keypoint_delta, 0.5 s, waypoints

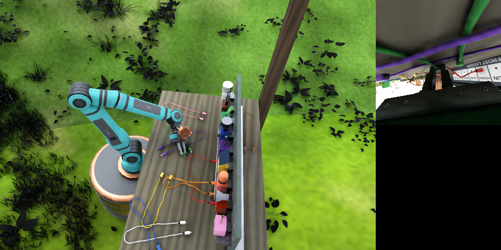R -8 1362 904, 27 55 -79, 95 0 32, 13. Base. Camera 2198, 1 77 64, 100 -2 0

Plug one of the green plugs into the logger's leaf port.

R500466497512507509487507500 B500500500
